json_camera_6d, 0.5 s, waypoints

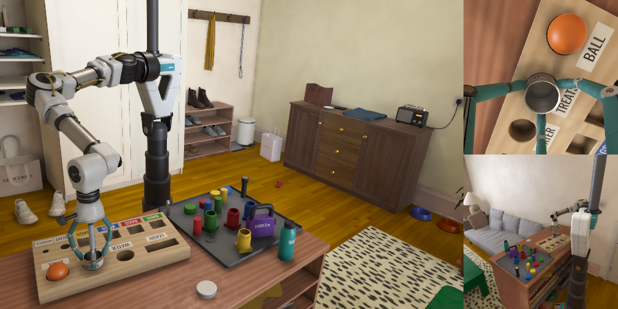R -416 311 1005, -9 93 36, -42 -37 83, 53, tips 0 -31 199, 29 17 200, -29 18 199. Base. Camera 738, 8 -93 -35
{"arm": {"position": [-0.416, 0.311, 1.005], "rotation": [-0.903, 0.079, -0.422, -0.420, -0.366, 0.830], "gripper": 0.053, "thumb": [0.000, -0.031, 0.199], "index": [0.029, 0.017, 0.200], "middle": [-0.029, 0.018, 0.199]}, "base": [0.000, 0.000, 0.000]}

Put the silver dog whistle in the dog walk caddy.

{"arm": {"position": [-0.394, 0.260, 1.014], "rotation": [-0.903, 0.079, -0.422, -0.420, -0.366, 0.831], "gripper": 0.060, "thumb": [0.000, -0.035, 0.199], "index": [0.031, 0.018, 0.200], "middle": [-0.031, 0.018, 0.199]}, "base": [0.000, 0.000, 0.000]}
